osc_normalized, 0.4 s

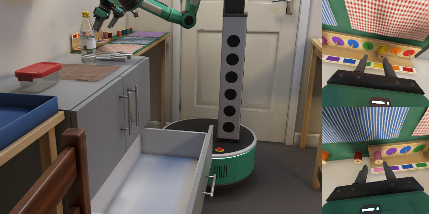R 602 -64 891, 58 6 -81, -11 99 0, 47. L 610 158 891, 47 0 -89, 1 100 0, 47. Base. Camera -173 2040 1127, 21 -92 -32, -98 -22 0

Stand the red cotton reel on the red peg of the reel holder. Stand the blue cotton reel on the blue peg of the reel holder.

[-0.032, -0.394, 0.003, -0.002, 0.059, -0.049, 0.15, -0.001, -0.452, 0.003, -0.002, 0.000, -0.092, 0.15, 0.000, 0.000, 0.000]
